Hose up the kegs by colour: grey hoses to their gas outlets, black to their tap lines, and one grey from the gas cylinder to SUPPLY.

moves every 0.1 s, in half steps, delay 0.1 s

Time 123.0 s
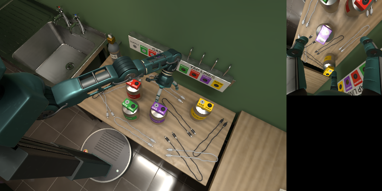C565 R522727367500600500547500588148t500416653i573542653m427542653e475650353

hold
R499502506
R496506529503500495500
R487516568508500490500
R474526614514502487500
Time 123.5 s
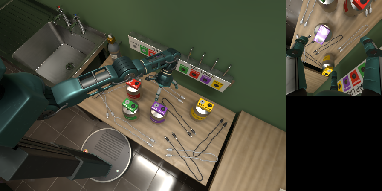C565 R522728371502600501547498588148t500416653i573542653m427542653e474652354

R454536654519502484500
R430538684525504483500e434566569
R404536699529504484500e420566568
R375536697532506489500
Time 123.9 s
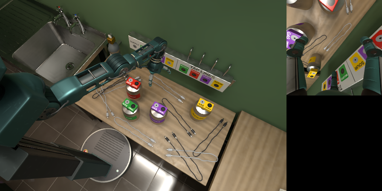C565 R511735403513598515548480586148t500416653i573542653m427542653e465661365

R354530683533504493500
R341524659533504499500
R341518629529504504500
R355512597524502507500
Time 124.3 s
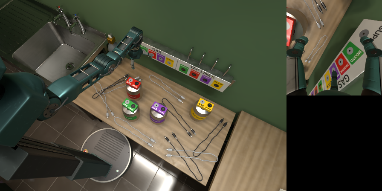C565 R481741439518592535549461578148t500416653i573542653m427542653e445676377

R383508567518502507500
R425504540511500506500
R465502517
R491500504
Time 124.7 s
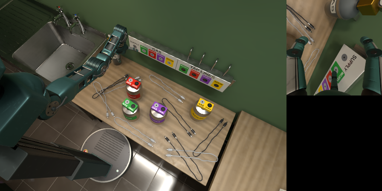C565 R459742452515588545552455573148t500416653i573542653m427542653e432685379

hold
hold
R498498502
R486490511504502501500t500506500i495497500m505497500
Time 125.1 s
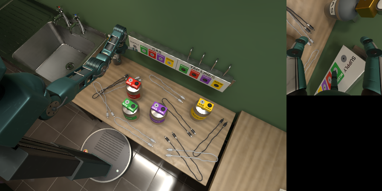C565 R459742452514588545552455573148t500416653i573542653m427542653e431685380

R468480525509504504500t500512500i490494500m510494500
R446472538512502508500t500511500i490494500m510494500
R426464548514500509500t500508500i491495500m509495500
R405472544512496510500t500506500i491495500m509495500
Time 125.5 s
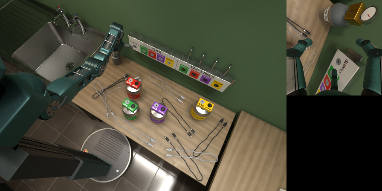C565 R449737459511585551555452568125t500429653i561535653m439535653e427686381

R391488535506496511500t500505500i491495500m509495500
R386510519501498514500t500506500i491495500m509495500
R385526507497502515500t500507500i491495500m509495500
R387538495495506515500t500508500i490494500m510494500
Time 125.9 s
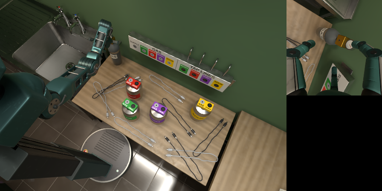C565 R425738464503585553559456568103t500437653i550529653m450529653e418689382

R387538488493506514500t500508500i490494500m510494500
R386534483493504514500t500508500i490494500m510494500
R386526481493502516500t500508500i490494500m510494500
R392518479493500516500t500508500i489494500m511494500
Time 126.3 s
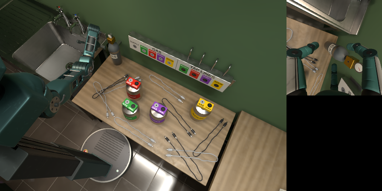C565 R405744461497587549564464567080t500446653i539523653m461523653e410693380

R404514481493500514500t500510500i489494500m511494500
R425508485494502511500t500512500i494496500m506496500
R449504488498502509500t500512500i495497500m505497500
R474500493499502504500t500513500i496498500m504498500
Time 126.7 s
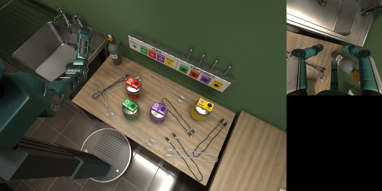C565 R386747458490589545568473568055t500459653i529516653m471516653e402697378

Rt500506498i491495497m509495497
Rt500519492i475485487m525485487
Rt500503499i497498499m503498499
Rt500512497i490494496m510494496 B499500500
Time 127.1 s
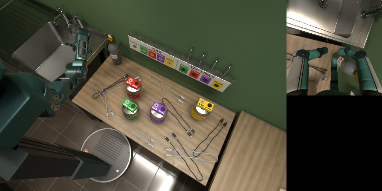C565 R384747457490589545569474568016t500477649i511507646m489507646e401698378

Rt500494504i514508506m486508506 B492500500
B480500500
B464500500
B451500500
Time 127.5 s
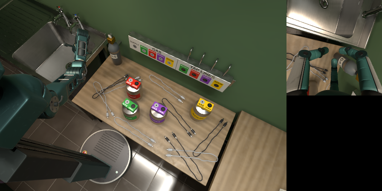C565 R383747454489589544569475568036t500472652i522513652m478513652e399698375

B442500500
B438500500
B437500500
B440500500
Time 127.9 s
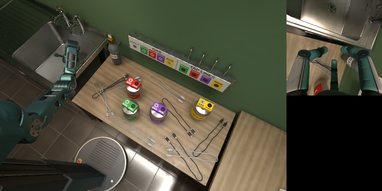C565 R370746431490589545569474568041t500471653i525514652m475514652e389698355

B448500500
B460500500
B474500500
B489500499
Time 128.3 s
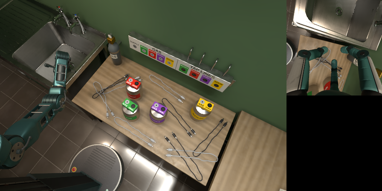C565 R361746413490589545569474568041t500471653i525514652m475514652e379698336

B498500495
B501500487
B501500476
R502498498 B500500466
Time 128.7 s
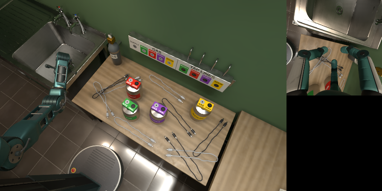C565 R364747413491589545570474566041t500471653i525514652m475514652e379698333

B500500457
B499500449
R502500500 B500500442
B500500435
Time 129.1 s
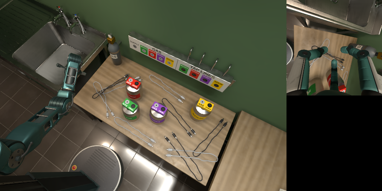C565 R385746411497589546578474557041t500471653i525514652m475514652e388698331

R505502503 B500500429
B500500423
B500500419
B500500416
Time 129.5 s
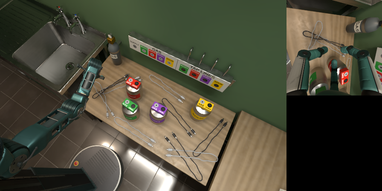C565 R418747405506589545588474539041t500471653i525514652m475514652e404698325

B500500414
B500500414
B500500414
B500500415
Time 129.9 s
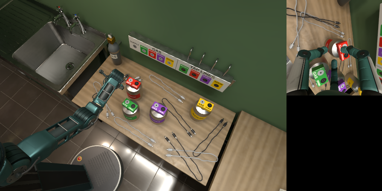C565 R454747387517589543595474517041t500471653i525514652m475514652e421698314

R500500498 B500500418
B500500423
B500500428
B500500433
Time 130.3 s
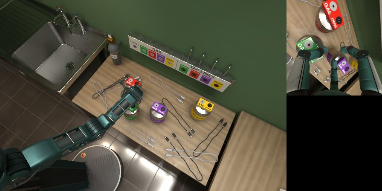C565 R483747363526589538596474495041t500471653i525514652m475514652e434698300

R498500502 B500500440
B500500449
B500500457
B500500466
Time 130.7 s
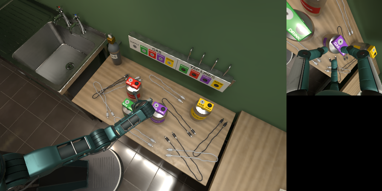C565 R500747343532589533594474479041t500471653i525514652m475514652e442698287

R498500502 B500500476
B500500486
R497500505
R498500502 B505500499
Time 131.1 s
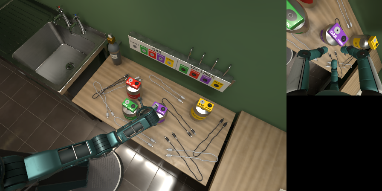C565 R505747334534589531593474473041t500471653i525514652m475514652e444698282

B513500500
B523500500
B531500500
B539500500
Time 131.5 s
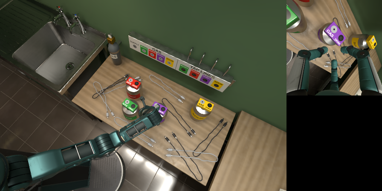C565 R511746335534589531593474473041t500471653i525514652m475514652e449698281

B546500500
B552500499
B558500499
B563500499
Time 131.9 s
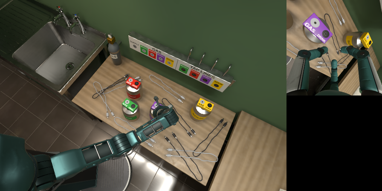C565 R531747335534589531593474473041t500471653i525514652m475514652e467698282

B568500499
B571500499
B574500499
B575500499
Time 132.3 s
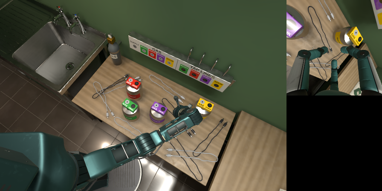C565 R559747335534589531593474473041t500471653i525514652m475514652e494698282

B575500499
B574500499
B573500499
B570500499
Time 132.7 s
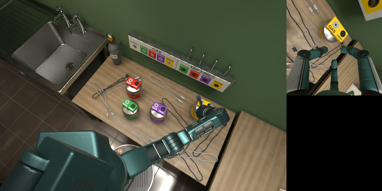C565 R594747335534589531593474472041t500471653i525514652m475514652e533698282

B566500499
B562500499
B556500499
B550500499
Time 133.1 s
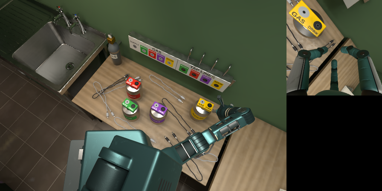C565 R618747335534589530593474472041t500471653i525514652m475514652e553698283

B543500500
B535500500
B527500500
B519500500
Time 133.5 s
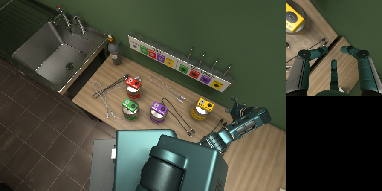C565 R635747335534589530593474472041t500471653i525514652m475514652e571698283

B511500500
hold
hold
hold
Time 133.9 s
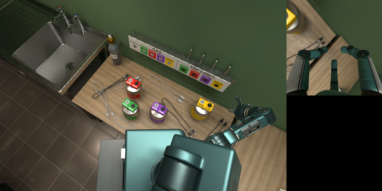C565 R639747335534589530592474472041t500471653i525514652m475514652e577698283

hold
hold
hold
R502502500
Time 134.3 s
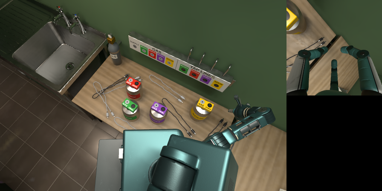C565 R638747335534589530592474472041t500471653i525514652m475514652e577698283

R500508500e500508500
R498518500e500520500
R498530500e500532500
R500538500e500540500
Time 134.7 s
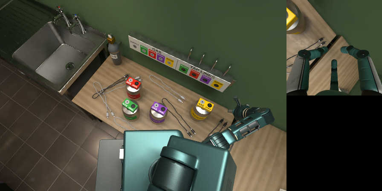C565 R638750335534589530592474472041t500471653i525514652m475514652e577701283

R502548500e500544500
R500556500e500546500
R500552500e500544500
R498546500e500544500
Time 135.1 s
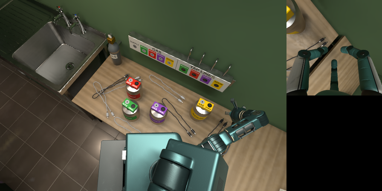C565 R638760335534589530592474472041t500471653i525514652m475514652e577708283

R500540500e500544500
R500542500e500544500
R500544500e500544500
R500542500e500542500
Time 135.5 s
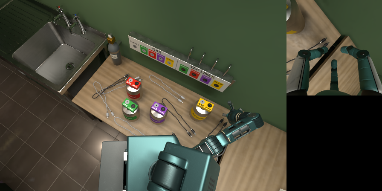C565 R638769335534589530592474472041t500471653i525514652m475514652e577717283

R500542500e500542500
R500540500e500542500
R500540500e500542500
R500542500e500542500
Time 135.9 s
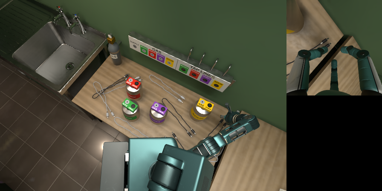C565 R638777335534589530592474472041t500471653i525514652m475514652e577726283

R500542500e500542500
R500542500e500542500
R500542500e500542500
R500542500e500542500
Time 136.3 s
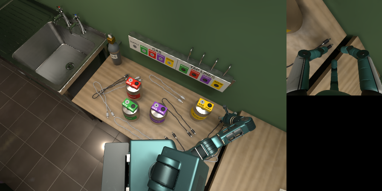C565 R638786335534589530592474472041t500471653i525514652m475514652e577735283

R500540500e500542500
R500542500e500542500
R500540500e500542500
R500540498e500542500
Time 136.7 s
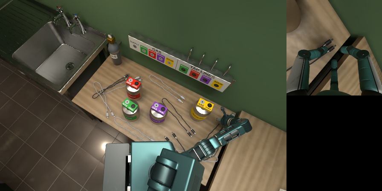C565 R638795335534589530592474472041t500471653i525514652m475514652e577743283

R500540498e500542500
R500540500e500542500
R500532500e502542502
R500520500e502530502
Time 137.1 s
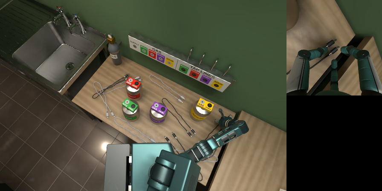C565 R638803335534589530592474472041t500471653i525514652m475514652e577752283

hold
hold
hold
hold
